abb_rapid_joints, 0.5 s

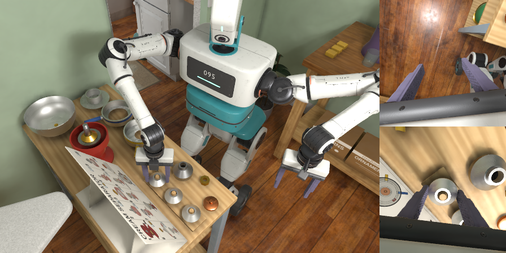R joints 110 5 -125 91 -67 59 37, 442 -13 41, 0 0 -100, -58 81 0, 67. L joints 40 122 -43 136 -72 75 -142, 240 420 148, 0 0 -100, 26 -96 0, 88. Torso joints 269. Base. Camera 855 424 1001, -55 -39 -74, -60 80 3
T_ROB_R: MoveAbsJ [110.0,5.5,-125.4,90.7,-66.8,58.6,36.7], vmax, fine, tool0;
T_ROB_R: g_MoveTo 66.9;
T_ROB_L: MoveAbsJ [40.2,121.9,-42.5,136.1,-71.6,74.6,-142.5], vmax, fine, tool0;
T_ROB_L: g_MoveTo 88.0;
Set_torso [269.4];
Set_base [0.0,0.0,0.0];

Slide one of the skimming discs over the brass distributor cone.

T_ROB_R: MoveAbsJ [115.7,9.8,-122.3,92.9,-63.2,63.9,36.0], vmax, fine, tool0;
T_ROB_R: g_MoveTo 56.9;
